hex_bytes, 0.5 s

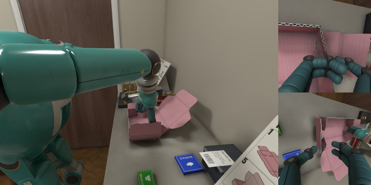R 31 255 482, 6 87 49, -18 -48 86, 36, tips 0 -27 145, 12 26 146, -12 26 146. L -14 403 769, -16 97 16, -8 -18 98, 0, tips 0 31 129, 12 23 91, -12 21 94. Base. Camera 425, -1 33 94, 100 2 0

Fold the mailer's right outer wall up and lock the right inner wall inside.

891ABA95B9A88884C6B71800800800800800800800800800800800800800800800FFF800800800800800800800800800800800800
